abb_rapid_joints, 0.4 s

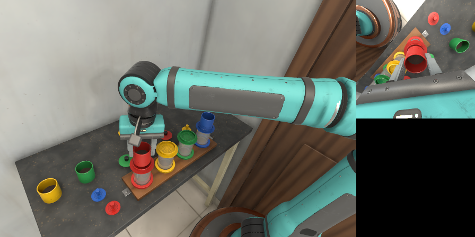R joints -46 -12 109 0 83 66, 387 343 163, 0 0 -100, 34 94 0, 50. Camera 32 492 613, 62 -46 -63, -51 -85 12
MoveAbsJ [-46.5,-11.9,109.1,0.0,82.5,66.4], vmax, fine, tool0;
g_MoveTo 50.3;

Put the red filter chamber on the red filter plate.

MoveAbsJ [-46.4,-11.9,110.7,0.0,80.7,66.4], vmax, fine, tool0;
g_MoveTo 40.5;
